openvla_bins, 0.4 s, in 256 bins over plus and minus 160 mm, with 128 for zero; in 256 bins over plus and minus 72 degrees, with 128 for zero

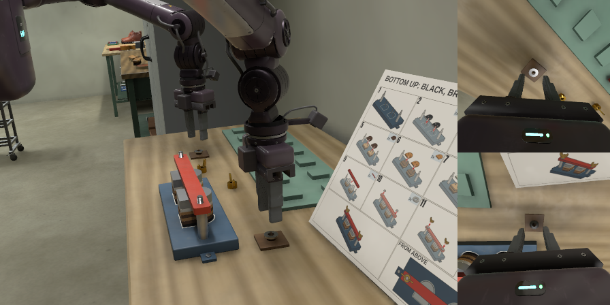R 69 94 772, 7 95 31, 30 28 -91, 38. L -84 -49 1241, 7 95 31, 73 17 -66, 38. Base. Camera 398, -7 -95 -31

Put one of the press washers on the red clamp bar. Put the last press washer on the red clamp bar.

128 129 127 128 128 128 89 129 128 127 128 128 128 87 128 128 128
